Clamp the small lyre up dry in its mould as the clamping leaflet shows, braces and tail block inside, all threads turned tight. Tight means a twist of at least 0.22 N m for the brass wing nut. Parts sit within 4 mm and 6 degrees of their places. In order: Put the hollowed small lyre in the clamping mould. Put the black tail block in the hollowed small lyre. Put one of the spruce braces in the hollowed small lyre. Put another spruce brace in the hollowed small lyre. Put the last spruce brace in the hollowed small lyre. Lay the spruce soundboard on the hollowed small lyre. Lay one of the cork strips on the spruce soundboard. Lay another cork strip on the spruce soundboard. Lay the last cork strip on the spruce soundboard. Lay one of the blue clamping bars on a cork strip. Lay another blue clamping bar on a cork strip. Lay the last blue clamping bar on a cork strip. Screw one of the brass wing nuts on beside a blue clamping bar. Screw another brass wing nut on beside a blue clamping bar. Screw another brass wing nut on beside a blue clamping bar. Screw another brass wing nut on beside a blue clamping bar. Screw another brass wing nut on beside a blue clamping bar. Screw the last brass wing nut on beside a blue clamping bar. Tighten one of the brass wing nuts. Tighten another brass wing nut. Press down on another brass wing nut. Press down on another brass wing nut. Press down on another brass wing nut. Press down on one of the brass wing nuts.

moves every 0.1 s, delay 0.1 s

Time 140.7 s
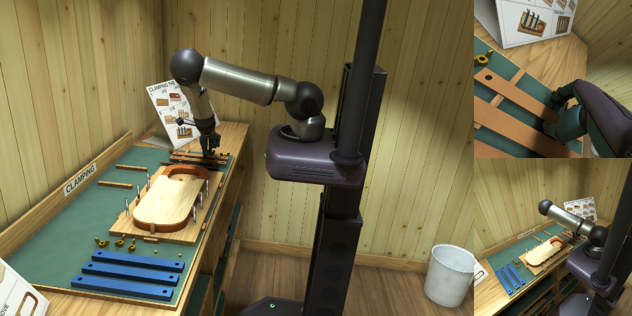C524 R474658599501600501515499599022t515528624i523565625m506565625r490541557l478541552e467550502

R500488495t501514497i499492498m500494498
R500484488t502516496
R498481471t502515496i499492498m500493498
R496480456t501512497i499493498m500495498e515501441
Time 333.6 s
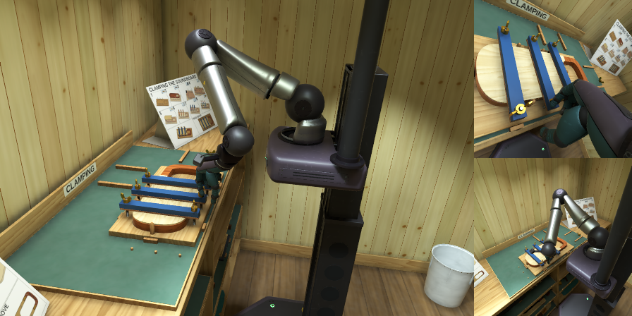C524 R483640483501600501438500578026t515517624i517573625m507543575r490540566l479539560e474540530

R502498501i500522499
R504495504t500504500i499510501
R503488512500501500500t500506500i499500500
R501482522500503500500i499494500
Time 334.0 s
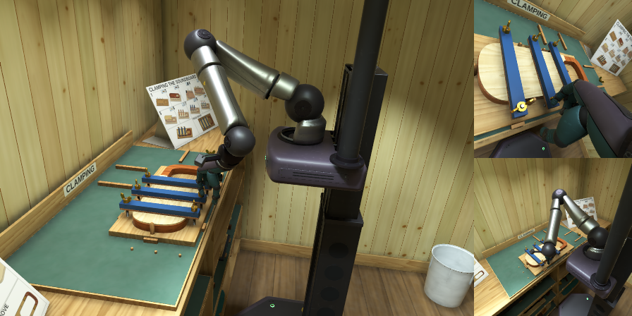C524 R484639483501600501438500578028t515518624i516579626m507543575r490540566l479539560e474539530

R498483537500506500500t500505500i499495500
R497489551500509500500i500495500e529480551
R496497563500512501500t500499500i500497500e534484560
R495501570500514501500t500508498i501490498m500500499r500500499l500500499e540486563
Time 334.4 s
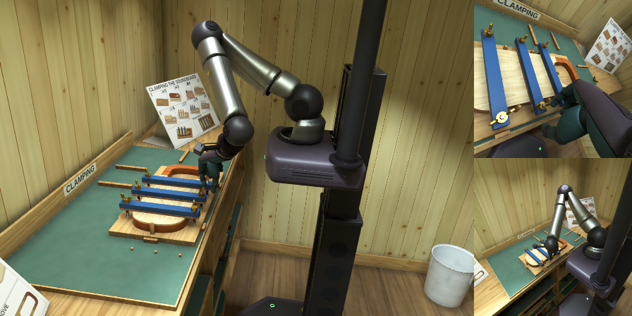C524 R484635494501600501443500582019t515524624i515573626m507543574r490540566l479539560e482532544

R495504572500514500500t500501500i500497500m499500500r500500501l500500499e546486561
R494504573500514500500t500508498i500491498m500500499r500500499e552486557
R494505572500514500500t499497501i499502501m500501500r500500501l500500501e554487551
R494505573501514501500e556487545
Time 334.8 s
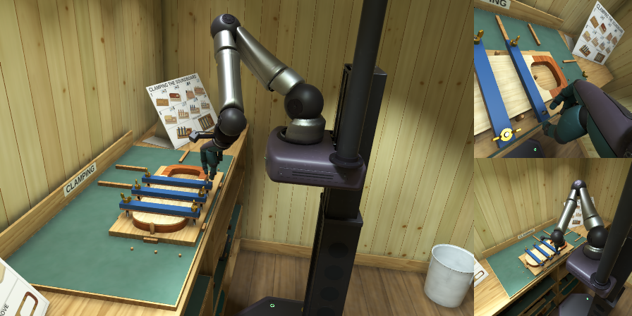C524 R482636517501600500456500590010t515529623i516565625m506543574r490540565l479539559e498528563

R494505573501514501500t500496501m500500501e555489538
R494505573501514500500i500501500e554490532
R495504572500514500500e552491527
R495504572500514500500e548493522
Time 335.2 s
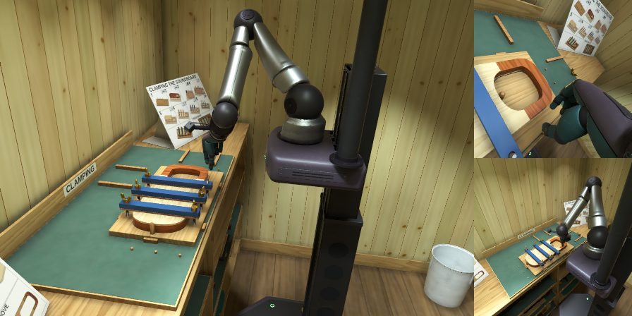C524 R480638540501600500471500596016t515525624i515569626m506543575r490540566l479539560e516525573

R495504572501515501500e543495518
R494505573501515501500e537499515
R494505572501514501500e532501513
R494505572500514500500e528503512
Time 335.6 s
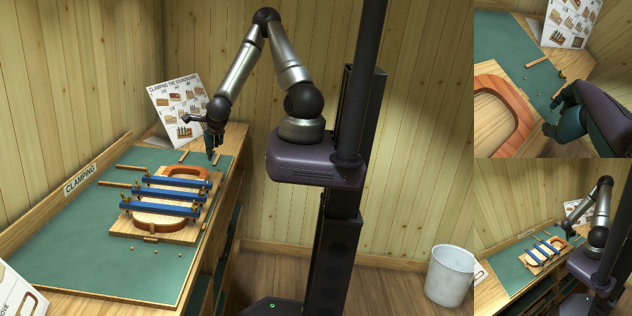C524 R479639562500600500486500599016t515525624i515569626m506543575r490540566l479539560e529524578

R494505572500514500500e523506512
R494505572500514500500e518508511
R494505572501514500500e514511512
R494506570501514501500e510514512
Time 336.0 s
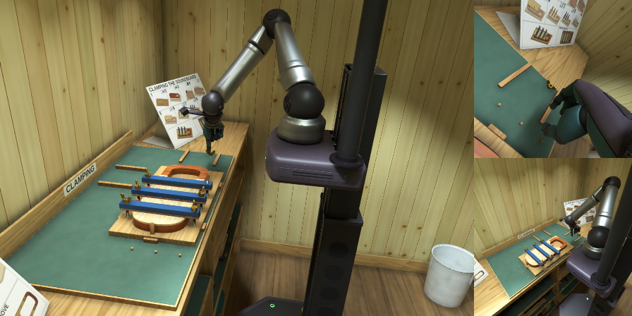C524 R477641585501600500501500600016t515525624i515569626m506543575r490540566l479539560e536526582

R495508565501513501500e505517512
R496512558501512501500e501519512
R497517544501510500500e496521512
R498522529e493523511
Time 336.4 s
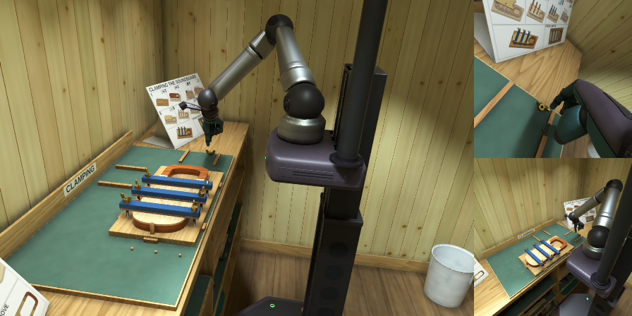C524 R476644606500600500515500599016t515525624i515569626m506543575r490540566l479539560e537532586

R499519514500504500500
R500512506
R501505501
hold
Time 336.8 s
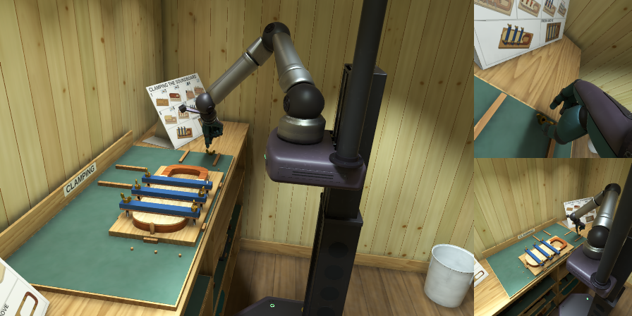C524 R476650611501600500520500598016t515525624i515569626m506543575r490540566l479539560e535536588

hold
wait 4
R501498498
hold
hold
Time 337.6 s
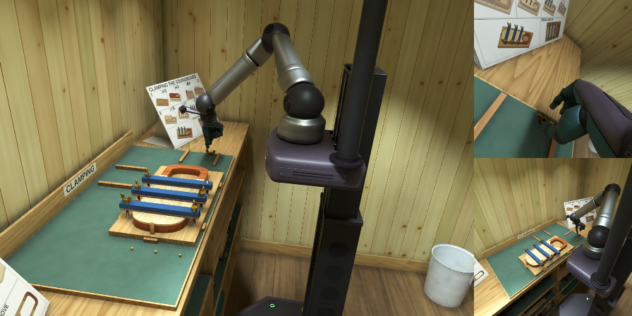C524 R476650611500600500520500598016t515525624i515569626m506543575r490540566l479539560e535536588

R500499498
hold
hold
hold
R505504499500501500500
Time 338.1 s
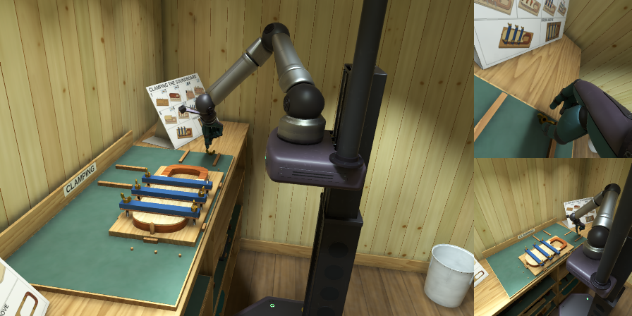C524 R476650611500600500520500598016t515525624i515569626m506543575r490540566l479539560e535536588

R508510499500502500500
R508517500
R505521500
R503520500500501501500
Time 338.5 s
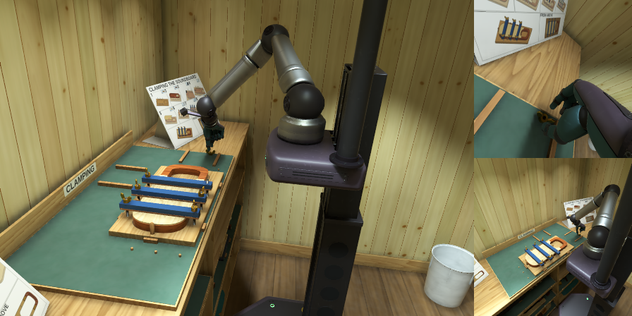C524 R477654611500600500522500598016t515525624i515569626m506543575r490540566l479539560e534539589

R502516499
R501510499
hold
hold
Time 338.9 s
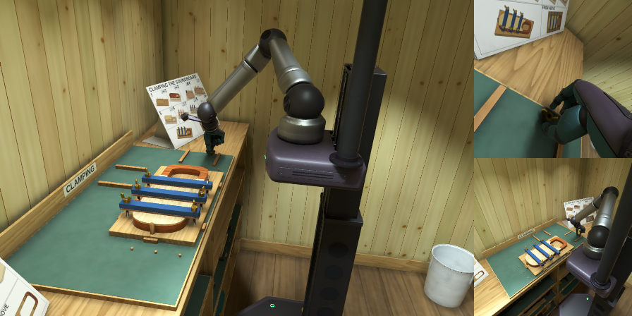C524 R478659611500600500522500598016t515525624i515569626m506543575r490540566l479539560e533542590

Rt500505500i500495500
hold
Ri500494500
Rt500504500i500495500
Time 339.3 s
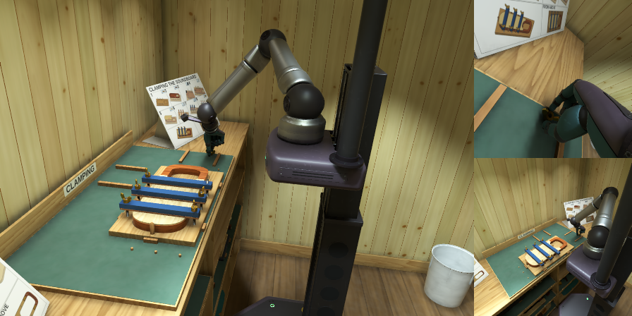C524 R478659611500600500522500598009t515530624i515564626m506543575r490540566l479539560e533542590

Ri500496499l500500499
Rt500508498i501491497m500500498r500500498l500500498
Rt501510497i502490497m500500497r500500497l501500497
Rt501511497i502490497m500500497
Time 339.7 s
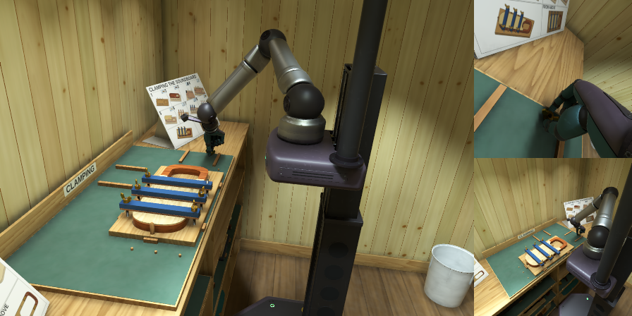C524 R478659611500600500522500598005t515532624i516561625m506544573r490540565l479539558e533542590

Rt501511497i502489497m500500497r500500497l501501498
Rt501512496i501488496m500500497r500500497l500501498
Rt502513496i501487496m500500497
Rt503514496i502486496m500500497r500501498l500501498
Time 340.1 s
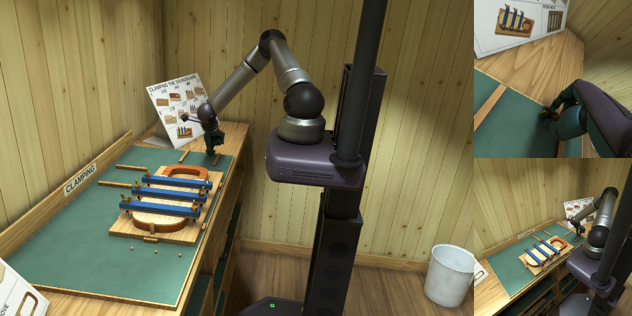C524 R478659611500600500522500598004t514533624i516560625m507544569r490540561l479540555e533542590

Rt503515495i502485495m500500497r500501498
Rt503517495i503484494m500500497r500501498l500501498
R501496499t503514496i502487495m500500497r499500497l500500498
R501492498t503511497i502490497r499501497l500501498e504497500
